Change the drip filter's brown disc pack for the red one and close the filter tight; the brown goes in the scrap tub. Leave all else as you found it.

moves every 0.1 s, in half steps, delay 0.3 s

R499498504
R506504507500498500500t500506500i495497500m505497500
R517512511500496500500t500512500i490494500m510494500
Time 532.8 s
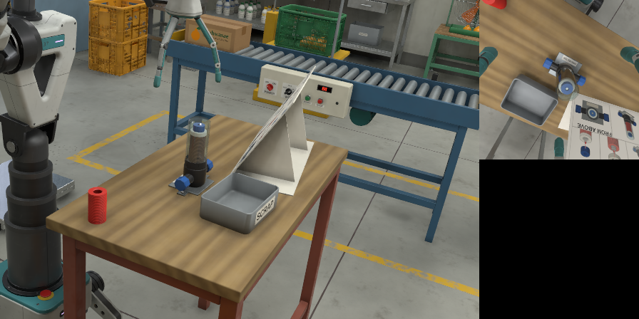C525 R474598578500600500543500590175t500404700i583548700m417548700e403518524

R539522520500490500500t500512500i490494500m510494500
R562530529500482500500t500511500i491495500m509495500
R571542533500476500500t500511500i490495500m510495500
R566556533498474499500t500511500i491495500m509495500
R550560526498476499500t500511500i491495500m509495500
R528554516501480498500t500511500i491494500m509494500
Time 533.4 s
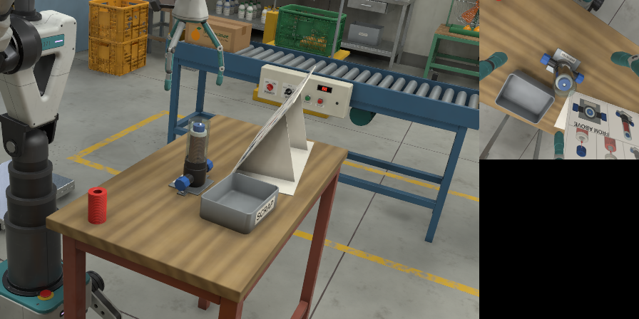C525 R481602581500600500537500593147t500420700i570540700m430540700e411522528

R512536509501486498500t500511500i491494500m509494500
R501520503t500511500i490494500m510494500
Rt500511500i490495500m510495500
R499500504t500501500i498499500m502499500
Rt500515498i481489498m519489498
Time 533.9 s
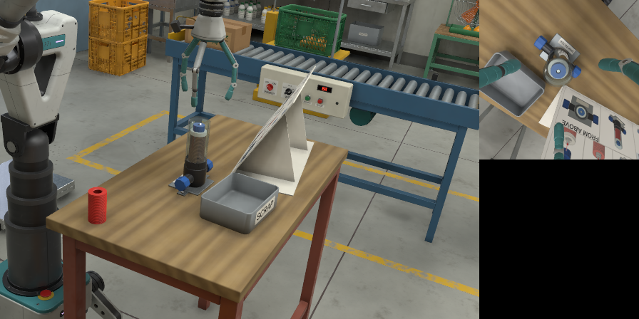C525 R489613585500600500523500597111t500439700i554531700m446531700e419528530

Rt500503500i498499500m502499500
Rt500511499i487493499m513493499
Rt500495501i506504501m494504501
R498498506
R498496506i507504500m493504500
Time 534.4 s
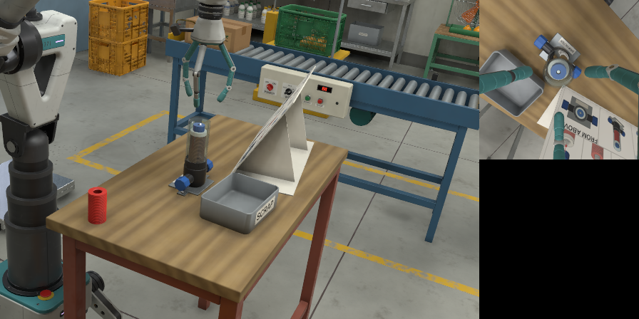C525 R489613585500600500522500598080t500453699i540523699m460523699e419528530

Rt500498500
hold
R499498504
hold
hold
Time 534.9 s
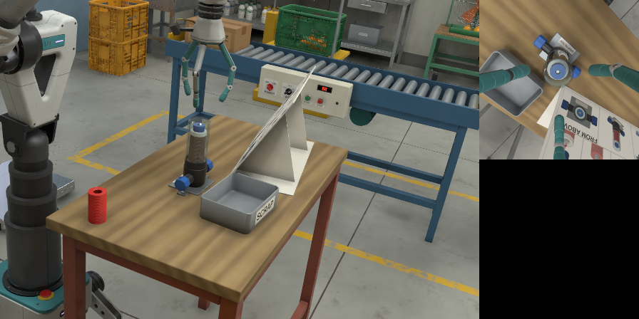C525 R489613585500600500522500598090t500449700i544526699m456526699e419528530

R499516504500502500500t500503500i497498500m503498500
R497536501500506500500t500509500i492495500m508495500
R497558501500514500500t500506500
R498570499500522500500t500522496i473484495m527484495
R497578501500528500500t500503500i498499500m502499500
R497578501500530500500
R497570503500526500500
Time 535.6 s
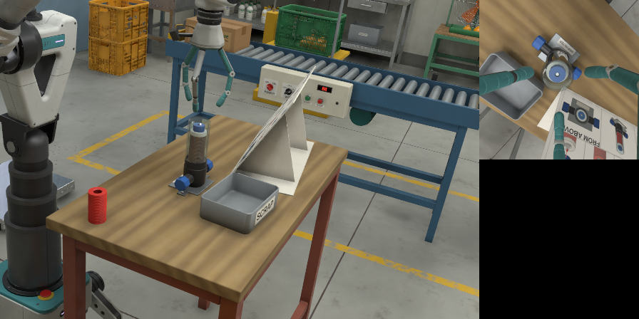C525 R489620585500600500527500596072t500456700i536521699m464521699e421530529

R499556504500520500500
R499536504498512499500
hold
hold
hold
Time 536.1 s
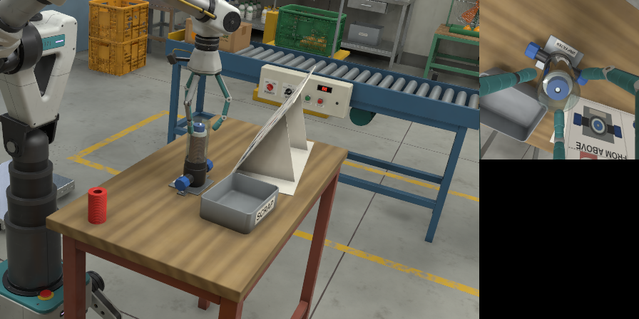C525 R489635585500600500545500590069t500459700i536521699m464521699e424533530

hold
Rt500505500i496497500m504497500
hold
Rt500505500i496497500m504497500
R499498502t500505500i496498500m504498500
Rt500506500i496498500m504498500
